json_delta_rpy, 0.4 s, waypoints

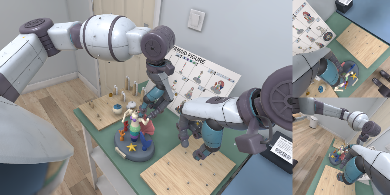R 516 -60 273, 0 0 -100, 18 98 0, 7, tips 21 39 153, 24 78 155, 9 54 93. L 583 161 176, -54 14 -83, -80 21 56, 7, tips 22 -39 153, 23 -77 155, 9 -55 93. Camera 239 -167 609, 57 56 -60, 74 -67 8

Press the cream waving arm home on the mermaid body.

{"right": {"position": {"x": 1.1, "y": -0.1, "z": -0.6}, "grip": 0.05, "thumb": {"thumb_x": 0.6, "thumb_y": -0.2, "thumb_z": -0.3}, "index": {"index_x": -0.1, "index_y": 0.4, "index_z": 0.0}, "middle": {"middle_x": 0.0, "middle_y": 0.1, "middle_z": -0.6}}, "left": {"position": {"x": -0.3, "y": 0.8, "z": 7.5}, "rotation": {"roll": -0.1, "pitch": -0.3, "yaw": 0.0}, "grip": 0.09, "thumb": {"thumb_x": -0.1, "thumb_y": 3.3, "thumb_z": -1.1}, "index": {"index_x": -1.0, "index_y": -8.2, "index_z": 0.0}, "middle": {"middle_x": 0.0, "middle_y": 0.0, "middle_z": 0.1}}}
